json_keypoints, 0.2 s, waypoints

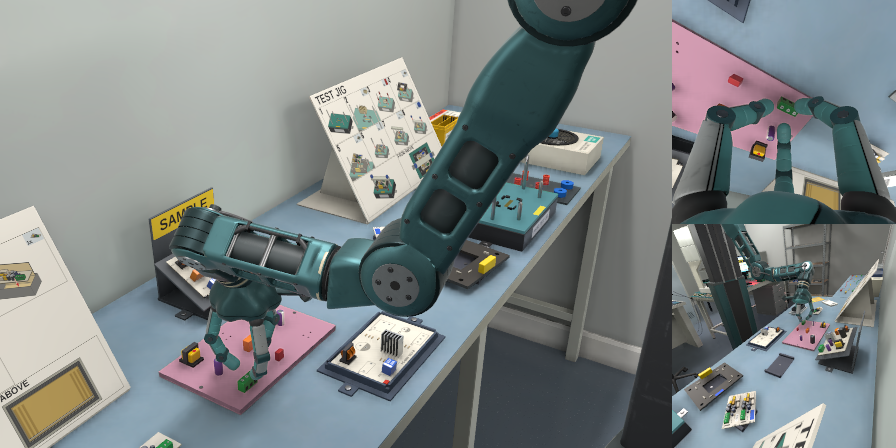R 459 91 52, -1 0 -100, -21 98 0, 30, tips 0 -23 152, 20 12 153, -20 11 153. Base. Camera -229 600 692, 63 -63 -44, -71 -71 0
{"arm": {"points": [460.4, 91.3, 172.2, 464.6, 66.5, 52.2, 454.1, 115.2, 52.2], "thumb": [0.0, -23.1, 152.5], "index": [20.4, 11.8, 152.7], "middle": [-19.8, 11.4, 152.7]}, "base": [0.0, 0.0, 0.000]}

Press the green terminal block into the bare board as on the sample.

{"arm": {"points": [459.8, 90.7, 165.1, 464.7, 66.3, 45.1, 454.2, 115.5, 45.2], "thumb": [0.0, -23.4, 152.4], "index": [20.1, 12.2, 152.7], "middle": [-20.0, 11.7, 152.8]}, "base": [0.1, 0.0, 0.000]}
